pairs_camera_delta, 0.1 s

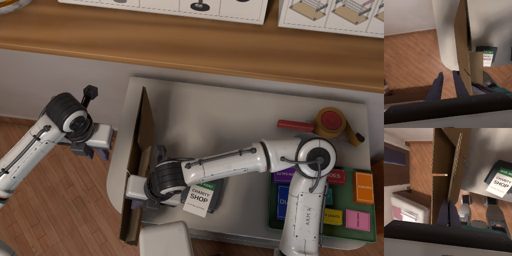R -149 207 961, -40 40 83, 91 25 32, 3. L -247 70 934, -1 39 92, 99 11 -4, 30. Base. Camera 1239, 1 -38 -92

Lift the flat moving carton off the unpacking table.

R: position x=+1 y=+0 z=-1 rotation rx=+0.4 ry=-0.1 rz=+0.0 grip=-3 | L: position x=+50 y=-9 z=+10 rotation rx=+0.8 ry=+0.1 rz=+0.0 | base forward=+0 left=+0 turn_left=+0.0
